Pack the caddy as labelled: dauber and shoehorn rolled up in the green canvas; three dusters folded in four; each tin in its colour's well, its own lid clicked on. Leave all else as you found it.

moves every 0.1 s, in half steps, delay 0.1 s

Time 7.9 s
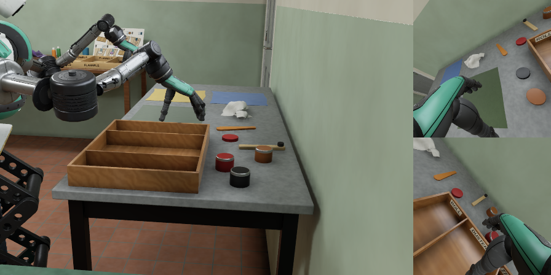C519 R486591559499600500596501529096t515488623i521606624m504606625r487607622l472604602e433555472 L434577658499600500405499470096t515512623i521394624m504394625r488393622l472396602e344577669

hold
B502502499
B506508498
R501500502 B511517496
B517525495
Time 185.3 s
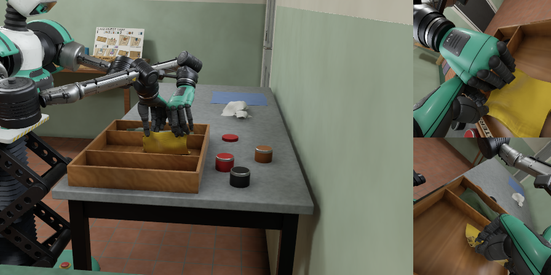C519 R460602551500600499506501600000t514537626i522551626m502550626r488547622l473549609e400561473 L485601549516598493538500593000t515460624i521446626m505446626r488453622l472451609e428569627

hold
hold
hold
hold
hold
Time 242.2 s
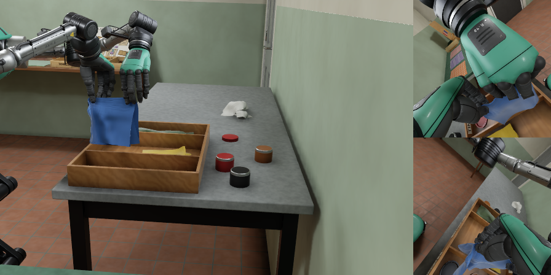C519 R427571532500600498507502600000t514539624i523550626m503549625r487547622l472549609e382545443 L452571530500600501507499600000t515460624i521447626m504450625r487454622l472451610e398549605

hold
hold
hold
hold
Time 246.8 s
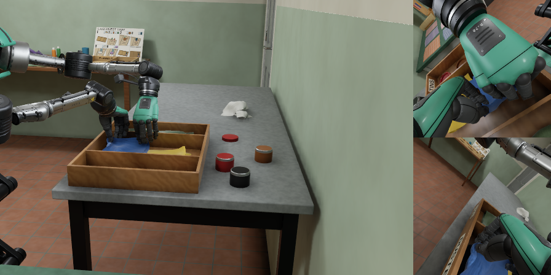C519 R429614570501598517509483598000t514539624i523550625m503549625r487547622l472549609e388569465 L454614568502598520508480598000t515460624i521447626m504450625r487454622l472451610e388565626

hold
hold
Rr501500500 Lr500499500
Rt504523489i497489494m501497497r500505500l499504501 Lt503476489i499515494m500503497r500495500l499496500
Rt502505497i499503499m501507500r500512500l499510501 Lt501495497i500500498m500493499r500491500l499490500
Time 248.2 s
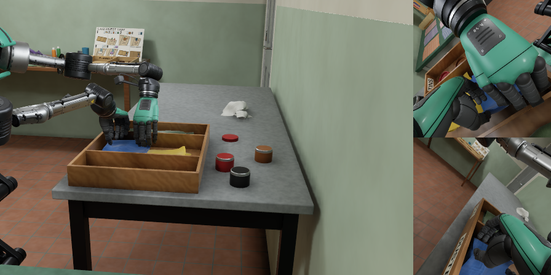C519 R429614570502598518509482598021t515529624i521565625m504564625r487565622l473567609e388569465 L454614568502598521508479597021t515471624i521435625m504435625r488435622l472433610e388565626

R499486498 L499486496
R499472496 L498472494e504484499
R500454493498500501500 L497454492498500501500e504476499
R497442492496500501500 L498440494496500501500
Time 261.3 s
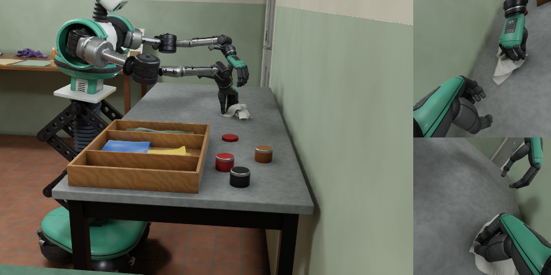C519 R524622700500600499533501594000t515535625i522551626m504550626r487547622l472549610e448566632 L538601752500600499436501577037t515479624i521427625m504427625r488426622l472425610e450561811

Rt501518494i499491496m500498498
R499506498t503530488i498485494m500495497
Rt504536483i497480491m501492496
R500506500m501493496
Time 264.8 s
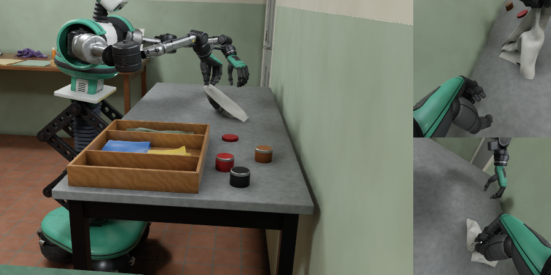C519 R503587688500600500555500583000t516539625i523551626m504549625r487547622l472549609e433551606 L538601752500600499436501577037t515479624i521427625m504427625r488426622l472425610e450562811

R459468477500514500500
R466474480498512501500
R475482486498510501500
R487490492
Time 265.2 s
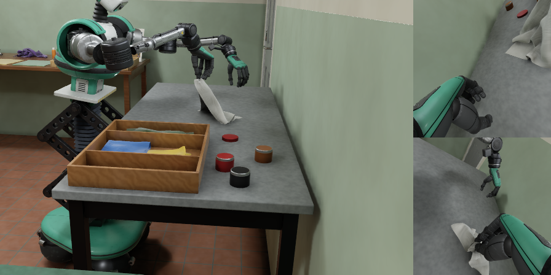C519 R495581683500600499563500578000t516539625i523551626m504549625r487547622l472549609e427549601 L538601752500600499436501577037t515479624i521427625m504427625r488426622l472425610e450562811

hold
hold
hold
hold
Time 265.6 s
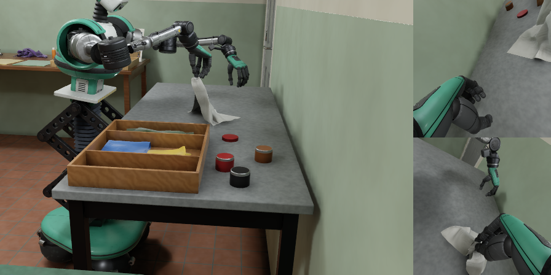C519 R494580683500600499564501577000t516539625i523551626m504549625r487547622l472549609e427549601 L538601752500600499436500577037t515479624i521427625m504427625r488426622l472425610e450562811

hold
hold
hold
hold
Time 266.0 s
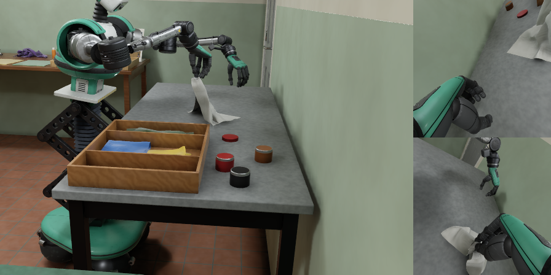C519 R494580683500600499564501577000t516539625i523551626m504549625r487547622l472549609e427549601 L538601752500600499436500577037t515479624i521427625m504427625r488426622l472425610e450562811

hold
hold
hold
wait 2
R498500494 L488498494
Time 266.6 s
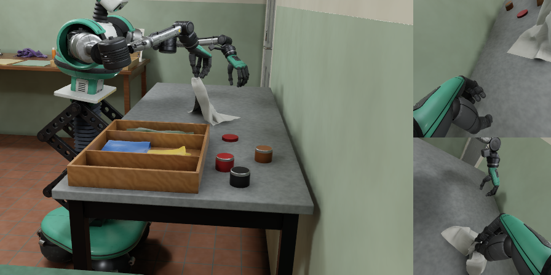C519 R494580683500600499564501577000t516539625i523551626m504549625r487547622l472549609e427549601 L538601752500600499436500577037t515479624i521427625m504427625r488426622l472425610e450562811

R497502485500498500500 L474496484500502500500
R496506473503496500500 L460494474503504500500
R494508467503496500500e476500483 L452492467503506500500
R495510465500496500500 L449494463500506500500
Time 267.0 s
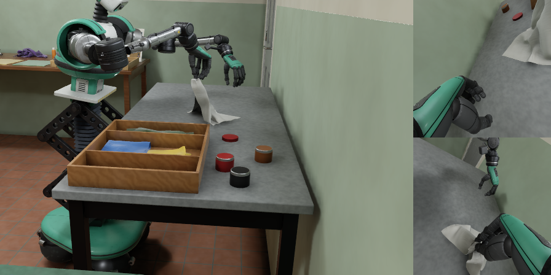C519 R493581677500600500562500578000t516539625i523551626m504549625r487547622l472549609e423549598 L529600746500600501438500579037t515479624i521427625m504427625r488426622l472425610e448562814

R493510466500494500500 L447496464500504500500
R494512467 L448498461501504502500
R494512467500496500500 L450500460500506503500
R494514467500494500500 L448500458498506501500
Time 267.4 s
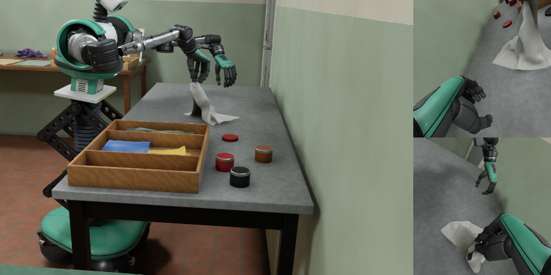C519 R492584671500600500560500580000t516539625i523551626m504549625r487547622l472549609e418550595 L520599739500600501441499581037t515479624i521427625m504427625r488426622l472425610e446562816

R492514469 L450500457500506500500
R492514469500496500500 L451500459
R494516470500496500500 L453502457500504500500e502496499
R494518470500496500500 L453508457500506500500
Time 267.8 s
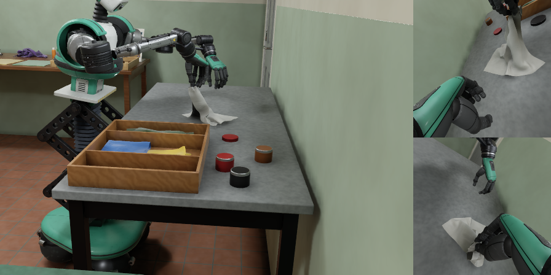C519 R491587664500600500557500582000t516539625i523551626m504549625r487547622l472549609e413552592 L509600730500600501444500583037t515479624i521427625m504427625r488426622l472425610e445562817

R495518472500496500500 L454510456
R493518473500496500500 L454514456500504503500
R493522473500496500500 L456514455498504501500
R493522473500496500500 L458516454500504500500
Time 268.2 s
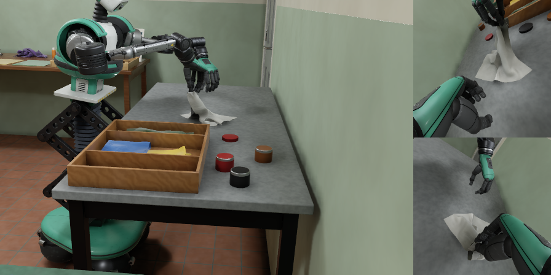C519 R489592658500600500554500584000t516539625i523551626m504549625r487547622l472549609e409553590 L499602720500600500446500584037t515479624i521427625m504427625r488426622l472425610e446564815

R493522476500496500500 L459518456500504500500
R493522476500496500500 L459520456500506500500
R494522477500496500500 L460520457
R496518481498496501500 L467514464500504500500
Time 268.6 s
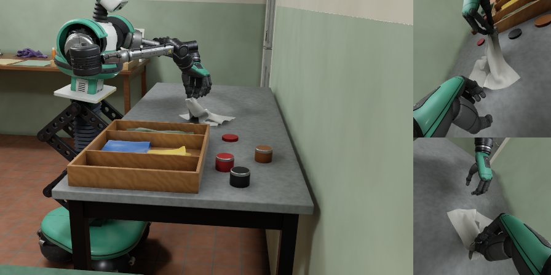C519 R488597652500600501551500586000t516539625i523551626m504549625r487547622l472549609e405554589 L490607710500600501449500586037t515479624i521427625m504427625r488426622l472425610e449566811

R497512485 L477512475
R498506494 L488506486
hold
R498500501
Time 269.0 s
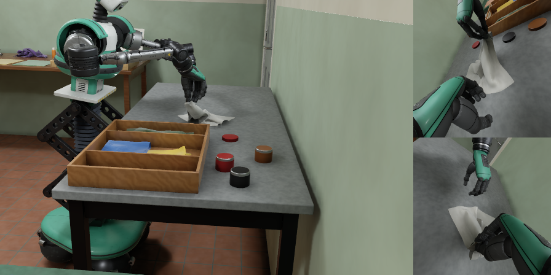C519 R487598651500600500550500586000t516539625i523551626m504549625r487547622l472549609e405554589 L487608707500600501450499587037t515479624i521427625m504427625r488426622l472425610e450568809

L500500500
L499500498
L496500491
L493500480500498500500
L489504466500494500500e516500474
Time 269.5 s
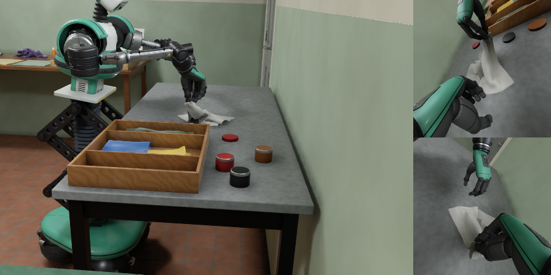C519 R487598651500600500550500586000t516539625i523551626m504549625r487547622l472549609e405554589 L487608706500600501450500587037t515479624i521427625m504427625r488426622l472425610e451568807

L487506458501492502500
L484506453501492502500
L484508453498492501500
L485510454498492501500
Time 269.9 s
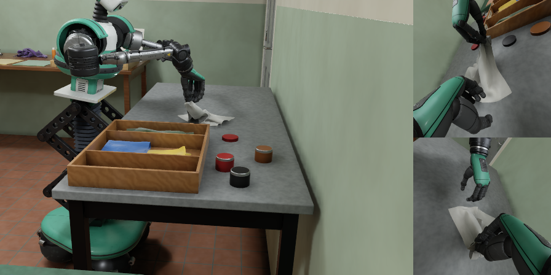C519 R487598651500600500551500586000t516539625i523551626m504549625r487547622l472549609e405554589 L484610697499600501445499584037t515479624i521427625m504427625r488426622l472425610e455569800

L485514454500492500500
R500498500502500499500 L486516456500492500500
L489520456500492500500
L491526460500492500500
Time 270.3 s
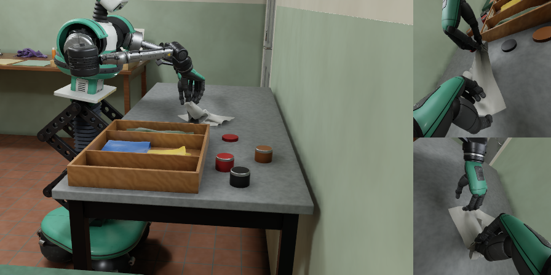C519 R487598651500600501551499586000t516539625i523551626m504549625r487547622l472549609e404554589 L481613686499600501440499580037t515479624i521427625m504427625r488426622l472425610e457572790

L492532469500494500500
L495530482
L497524492
L499514498e500500500
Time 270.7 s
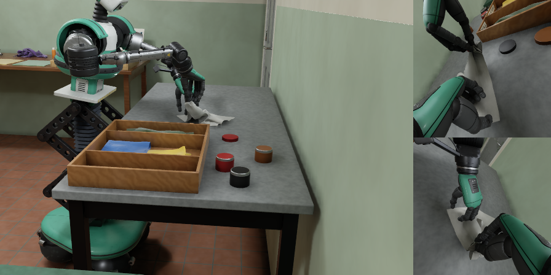C519 R487598651500600501550499586000t516539625i523551626m504549625r487547622l472549609e404554589 L480619681499600501438498578037t515479624i521427625m504427625r488426622l472425610e457576786

hold
hold
hold
hold
hold
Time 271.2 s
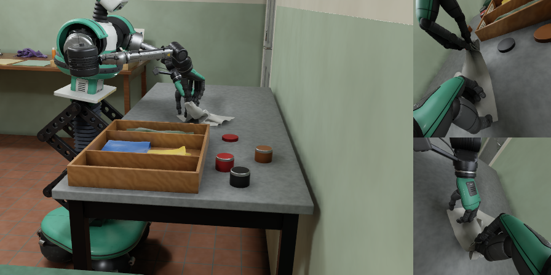C519 R487598651500600501551499586000t516539625i523551626m504549625r487547622l472549609e404554589 L480620681499600501438499578037t515479624i521427625m504427625r488426622l472425610e458575786

L501498502
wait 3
L500502500
L500504500
L500506500
L500506500
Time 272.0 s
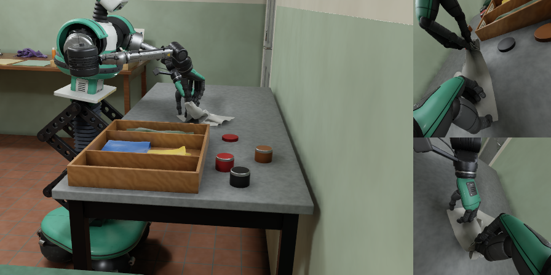C519 R487598651500600501551499586000t516539625i523551626m504549625r487547622l472549609e404554589 L480621681499600501438499578037t515479624i521427625m504427625r488426622l472425610e457576786

L500506500
L500504500
L498504501
L498506501
hold
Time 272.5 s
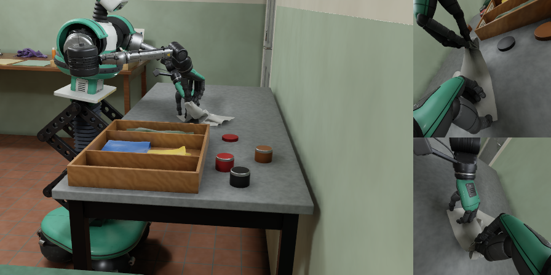C519 R487598651500600501551499586000t516539625i523551626m504549625r487547622l472549609e404554589 L480622681499600500438499578037t515480624i521427625m504427625r488426622l472425610e457576786

hold
L500508500t500501500m500499501
L500506500i500499501
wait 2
Lt500495500i500505500m500505500r500505500l500504500
Li500506500
Lt500495500i500506500m500505500r500505500l500504500
Lt500496500i500506500m500505500r500505500l500505500
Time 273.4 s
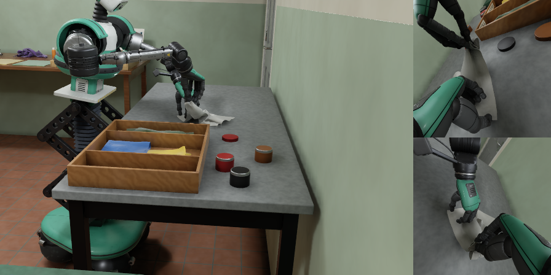C519 R487598651500600501551499586000t516539625i523551626m504549625r487547622l472549609e404554589 L480622681499600500438500578030t515476624i521432626m504431625r488431622l472428610e457576786

Lt500496500i500506500m500505500r500505500l500505500
Lt500496500i500506500m500505500r500505500l500506500
Lt500496500i500506500m500505500r500505500l500506500
Lt500496500i500506500m500505500r500505500l500506500
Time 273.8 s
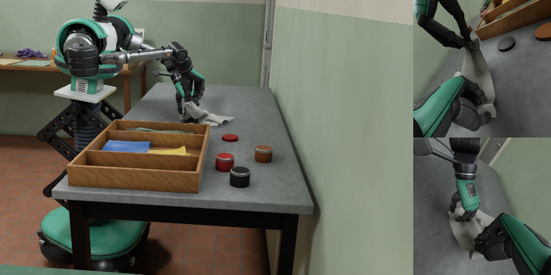C519 R487598651500600501550499586000t516539625i523551626m504549625r487547622l472549609e404554589 L480622681499600500438500578019t515472624i521438626m504437625r488436622l472434610e457576786

Lt500496500i500506500m500505500r500505500l500506500
Lt500495500i500506500m500505500r500505500l500506500
L500506503t500495500i500506500m500505500r500505500l500506500
Lt500495500i500506500m500505500r500505500l500506500
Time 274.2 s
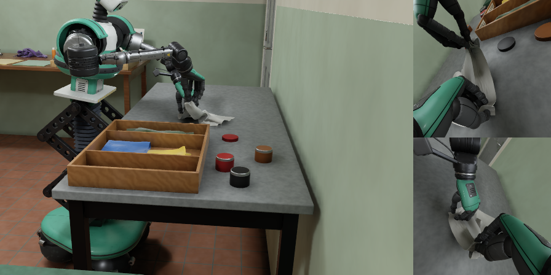C519 R487598651500600501550499586000t516539625i523551626m504549625r487547622l472549609e404554589 L480622681499600500438499578008t515467624i521446626m504443625r488443622l472442610e457576786

Lt500495500i500506499m500505500r500505500l500506499
L498506501t500494500i500505499m500506500r500505500l501506499
Lt500493500i500504499m500506500r500506500
Lt500496499i500503499m500504499r500505500
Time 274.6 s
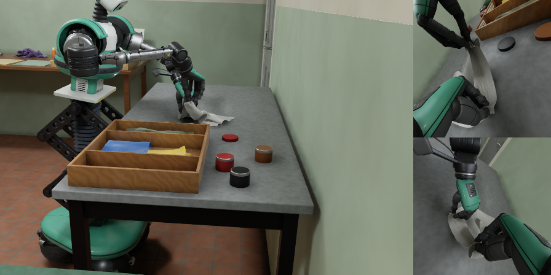C519 R487598651500600501550499586000t516540625i523551626m504549625r487547622l472549609e404554589 L480621681499600500438499578001t515465625i521449626m504448626r488449622l472449609e457576786

L500506503t501483494i499510496m500505497
Lt503471488i498517493m501508495
Lt504462482i497521490m501511494
hold
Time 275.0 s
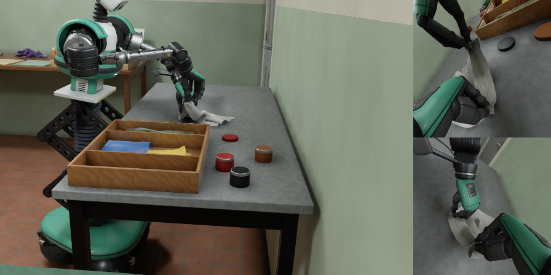C519 R487598651500600501550499586000t516540625i523551626m504549625r487547622l472549609e404554589 L480622681499600501438499578000t515464625i521450625m504449626r488453622l473451609e457576786

Lt505463482
hold
hold
hold
hold
hold
L500508503
hold
L501506502
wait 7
R501496502 L502494506
R503492505 L508480511500502500500
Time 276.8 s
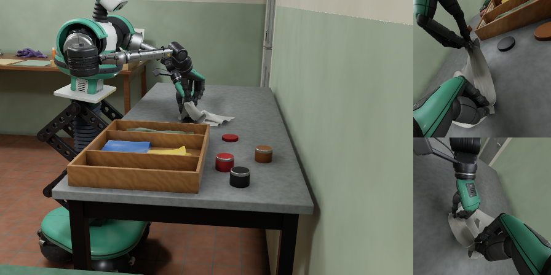C519 R487598651500600501550499586000t516540625i523551626m504549625r487547622l472549609e404554589 L480621682499600501438499578000t515464625i521450626m503449626r488453622l473451609e457576786

R506486508 L515460518499506498500
R506480513498500501500 L519446523499508498500
R508478514 L520442525500508500500
R508478514 L524442527500508500500
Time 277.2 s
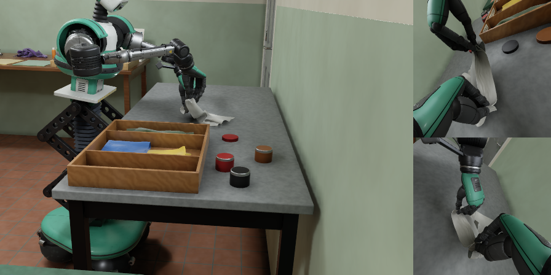C519 R489594653500600500550500586000t516540625i523551626m504549625r487547622l472549609e407553590 L485610687499600500442499581000t515464625i521450626m503449626r488453622l473451609e458571791

R509478513 L524442527500508500500
R510478515 L524444527499508498500
R513474515500498500500e520488508 L525444529499508498500
R515470518 L528446529500508500500
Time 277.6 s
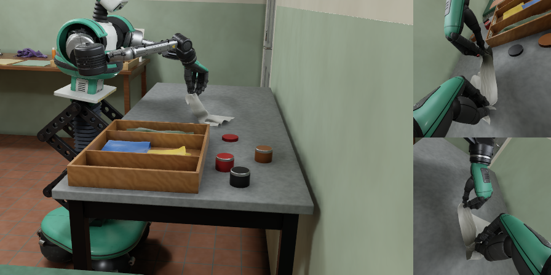C519 R491590656499600500550500587000t516540625i523551626m504549625r487547622l472549609e411552591 L489599692500600500446500584000t515464625i521450626m503449626r488453622l473451609e458566795

R517468520 L528448529501506502500
R518470519 L529448531500506500500e500470514
R518468519 L529448531500508500500
R521466519 L531448530500508500500
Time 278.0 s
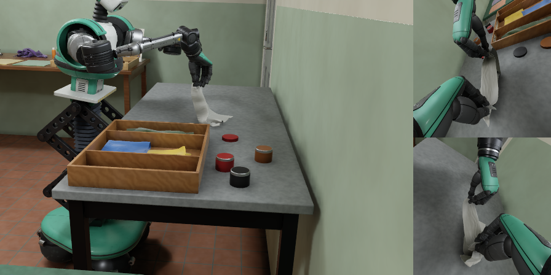C519 R496582661499600500550500587000t516540625i523551626m504549625r487547622l472549609e417550594 L496587699500600500451500587000t515464625i521450626m503449626r488453622l473451609e458560798

R522466521499498498500 L531450530500506500500
R522468521 L532450531500506500500
R522466521 L532450531500506500500
R524464520 L532450531502506499500
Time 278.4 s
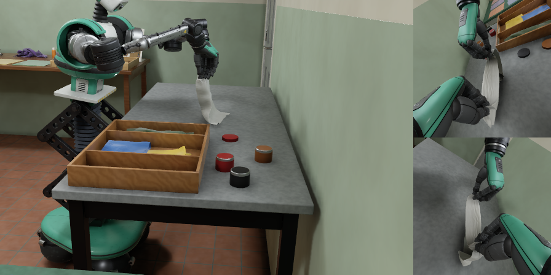C519 R500576665500600500549500587000t516540625i523551626m504549625r487547622l472549609e424548598 L503577705500600500455500589000t515464625i521450626m503449626r488453622l473451609e458556799

R527462520 L532450529502508499500
R528458522i496479490 L532450529500508500500
R529456524 L532450529500506500500
R532454524t505531484 L535450529500506500500
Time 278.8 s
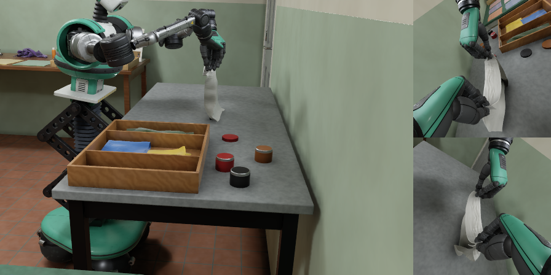C519 R506567669500600500549500587000t514542624i522552626m504546623r487547622l472549609e431545604 L510567711500600500460500591000t515464625i521450626m503449626r488453622l473451609e459552798

R533454523e537472538 L535452529500506500500
R535452522e532468539 L535452529500506500500
R535450522 L536452526499508498500
R535450522 L536454526499508498500
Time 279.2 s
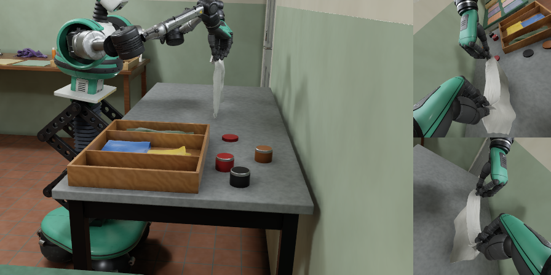C519 R515556675500600500549500587000t514543624i522552626m504546623r487547622l472549609e438539613 L519555718500600500465500594000t515463625i521450626m503449626r488453622l473451609e460546795

R530460518 L529464521
R523470511 L520474515502502499500
R511484505 L510486507502502499500
hold
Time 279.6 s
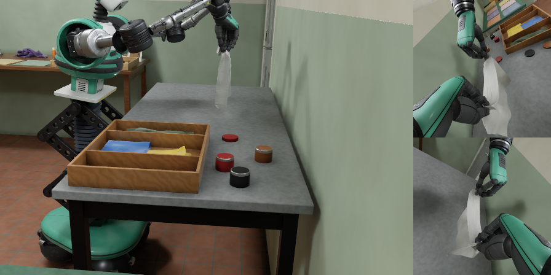C519 R519551677500600500549500587000t514543624i522552626m504546623r487547622l472549609e442535619 L522551721500600500467500594000t514463625i521450626m503449626r488453622l473451609e461543791

hold
hold
hold
hold
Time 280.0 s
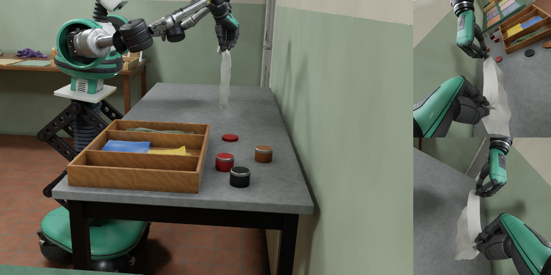C519 R519551677500600500549500587000t514543624i522552626m504546623r487547622l472549609e442535619 L522551721500600500467500594000t514463625i521450626m503449626r488453622l473451609e461543791

hold
hold
hold
hold
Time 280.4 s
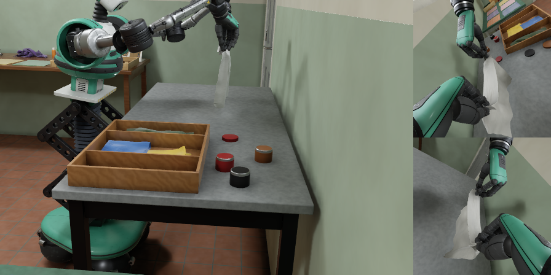C519 R519551677500600500549500587000t514543624i522552626m504546623r487547622l472549609e442536619 L522551721500600500467500594000t514463625i521450626m503449626r488453622l473451609e461543791

hold
hold
hold
hold
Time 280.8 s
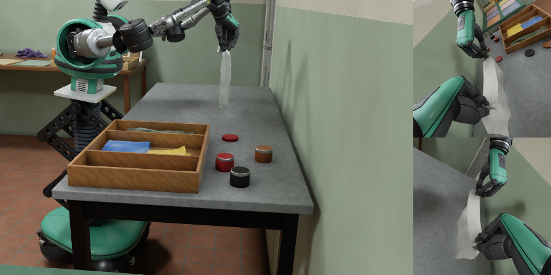C519 R519551677500600500549500587000t514543624i522552626m504546623r487547622l472549609e442536619 L522551721500600500467500594000t514463625i521450626m503449626r488453622l473451609e461543791

hold
hold
hold
hold
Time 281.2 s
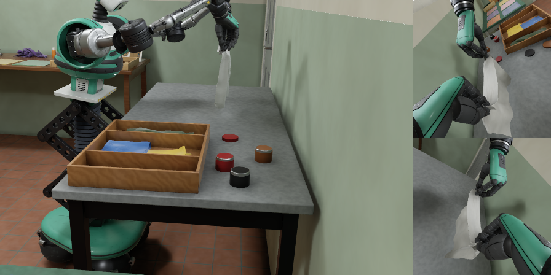C519 R519551677500600500549500587000t514543624i522552626m504546623r487547622l472549609e442536619 L522551721500600500467500594000t514463625i521450626m503449626r488453622l473451609e461543791

hold
hold
hold
hold
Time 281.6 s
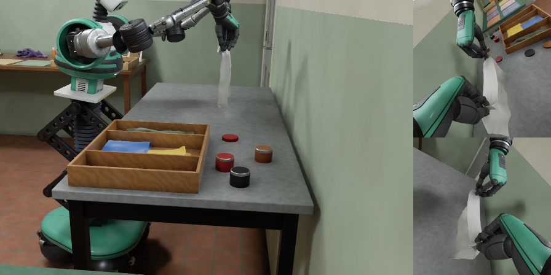C519 R519551677500600500549500587000t514543624i522552626m504546623r487547622l472549609e442536619 L522551721500600500467500594000t514463625i521450626m503449626r488453622l473451609e461543791

hold
hold
hold
hold
